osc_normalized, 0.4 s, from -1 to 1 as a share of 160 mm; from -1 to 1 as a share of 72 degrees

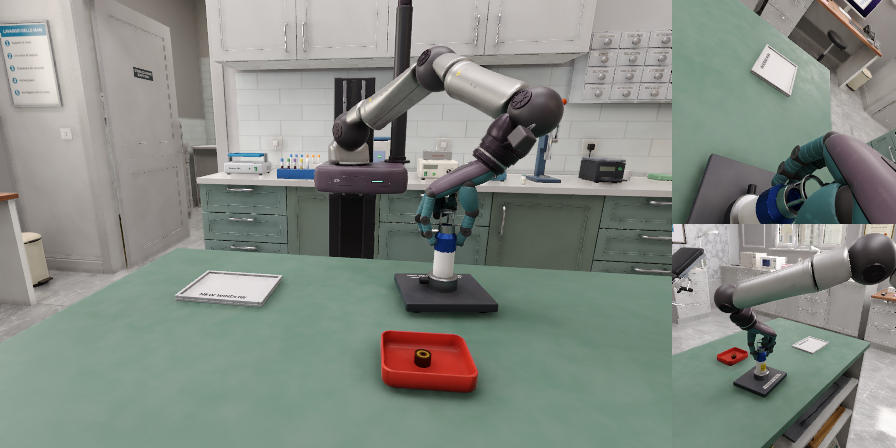R 607 209 954, 0 0 -100, -19 -98 0, 28, tips 11 24 124, 23 67 125, 6 68 125, -10 43 56, -22 42 51. Camera 1222 89 1131, -96 -11 -25, -11 99 1

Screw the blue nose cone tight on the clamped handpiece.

[0.000, 0.006, -0.001, -0.002, -0.005, 0.036, 0.35, -0.053, -0.132, 0.031, 0.010, 0.066, 0.013, 0.004, 0.086, 0.022, 0.000, 0.000, 0.000, 0.000, 0.000, 0.000]
